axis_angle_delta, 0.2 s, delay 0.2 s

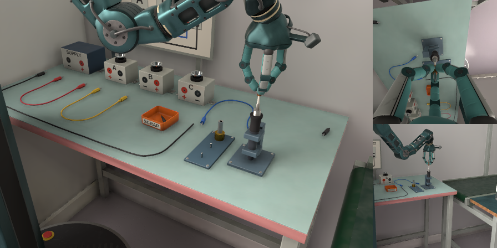R 579 -131 1010, 0 0 -100, -96 -29 0, 5, tips 0 -10 152, 9 5 152, -10 6 152. Camera 329 -806 1320, 11 86 -51, 99 -12 2

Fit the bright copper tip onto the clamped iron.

position: 0.0 0.0 -1.4; gripper: 0.0; thumb: 0.0 0.5 -0.3; index: -0.6 -0.2 -0.3; middle: 0.7 -0.4 -0.4
